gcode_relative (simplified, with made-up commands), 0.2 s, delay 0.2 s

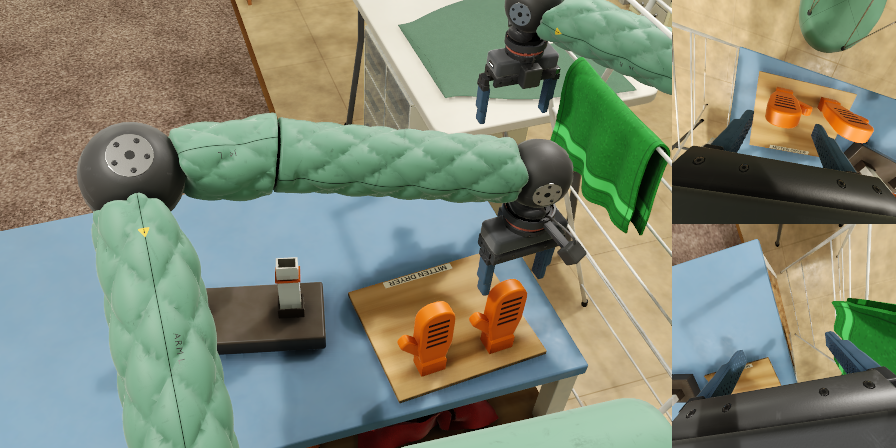R 852 -372 219, 0 0 -100, 0 -100 0, 110. L 521 -227 181, 0 0 -100, -9 100 0, 81. Camera -79 183 1010, 68 -16 -72, -25 -97 -2

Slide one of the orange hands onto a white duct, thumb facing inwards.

T2 G91 G1 X0.0 Y-0.6 Z-18.2
